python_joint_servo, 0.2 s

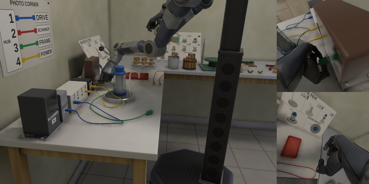R joints -34 51 68 130 -27 -116 -58, 394 -281 309, 0 0 -100, 100 0 0, 17, tips 17 24 106, 17 70 107, 6 44 74, -10 40 66, -21 39 60. L joints -23 38 -4 40 -38 -91 145, 566 149 38, 38 10 -92, 29 -96 2, 7, tips 20 -31 106, 18 -61 108, 6 -45 63, -10 -43 55, -22 -42 50. Torso joints 665. Base. Camera -127 1226 433, 36 -87 -33, -92 -39 2
right.servo_j([-0.586, 0.891, 1.181, 2.276, -0.471, -2.018, -1.011])
right.gripper.move(0.017)
right.move_thumb(0.017, 0.024, 0.106)
right.move_index(0.017, 0.070, 0.107)
right.move_middle(0.006, 0.044, 0.074)
right.move_ring(-0.010, 0.040, 0.066)
right.move_little(-0.021, 0.039, 0.060)
left.servo_j([-0.401, 0.668, -0.069, 0.698, -0.659, -1.584, 2.524])
left.gripper.move(0.007)
left.move_thumb(0.020, -0.031, 0.106)
left.move_index(0.018, -0.061, 0.108)
left.move_middle(0.006, -0.045, 0.063)
left.move_ring(-0.010, -0.043, 0.055)
left.move_little(-0.022, -0.042, 0.050)
torso.move(0.665)
base.move(0.000, 0.000, 0.000)

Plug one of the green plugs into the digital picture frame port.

right.servo_j([-0.587, 0.891, 1.181, 2.276, -0.471, -2.017, -1.010])
right.move_thumb(0.017, 0.024, 0.107)
right.move_index(0.017, 0.069, 0.107)
right.move_ring(-0.009, 0.040, 0.066)
right.move_little(-0.022, 0.039, 0.060)
left.servo_j([-0.398, 0.675, -0.068, 0.692, -0.660, -1.582, 2.522])
left.gripper.move(0.000)
left.move_thumb(0.020, -0.039, 0.102)
left.move_index(0.020, -0.050, 0.102)
left.move_middle(0.006, -0.046, 0.062)
left.move_ring(-0.010, -0.043, 0.056)
left.move_little(-0.021, -0.042, 0.050)
